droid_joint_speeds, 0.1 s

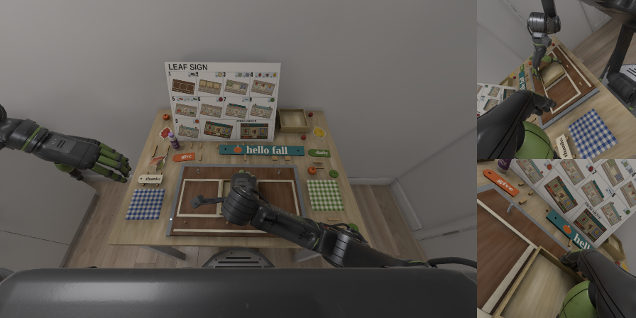R joints 20 11 -66 122 -13 -109 61, 328 -1 844, 0 -7 -100, 100 -2 0, 96, tips 15 -21 118, 21 111 121, 4 110 124, -12 110 120, -28 102 103. L joints 59 92 -65 111 126 -75 -79, 316 362 990, 0 0 -100, 1 100 0, 96, tips 15 12 123, 21 -106 124, 4 -106 125, -13 -107 122, -28 -104 102. Torso joints 451. Base. Head 0 56. Camera 92 3 1408, 56 0 -83, 0 -100 0

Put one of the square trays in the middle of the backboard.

[-0.01, 0.00, 0.00, 0.01, -0.01, 0.01, 0.02, 0.00, 0.000, 0.000, 0.000, 0.000, 0.000, 0.000, 0.000, 0.000, 0.000, 0.000, 0.000, 0.000, 0.000, 0.000, 0.000, 0.00, 0.00, 0.00, -0.01, 0.00, 0.00, -0.01, 0.00, 0.000, 0.000, 0.000, 0.000, 0.000, 0.000, 0.000, 0.000, 0.000, 0.000, 0.000, 0.000, 0.000, 0.000, 0.000, 0.000, 0.000, 0.000, 0.00, 0.00, 0.00]
